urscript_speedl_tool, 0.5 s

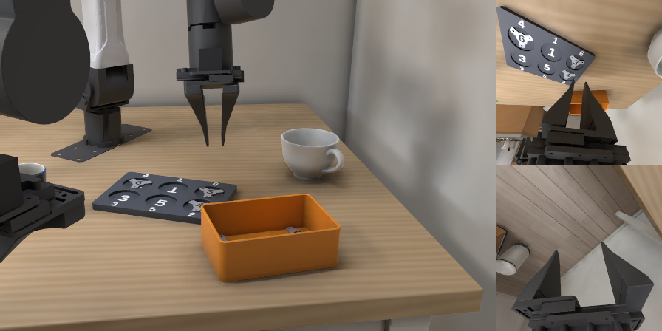R -209 236 350, 2 100 0, 46 -1 89, 75. L -39 278 821, 6 95 -29, 100 -5 5, 18. Camera 363, 1 36 93, 100 -2 0

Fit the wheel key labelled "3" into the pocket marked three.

speedl(in_tool([0.000, 0.000, 0.000, 0.00, 0.00, 0.00]), a=5) # right
rq_move(0) # right
speedl(in_tool([-0.013, -0.050, 0.043, 0.15, -0.12, 0.51]), a=5) # left
rq_move(195) # left
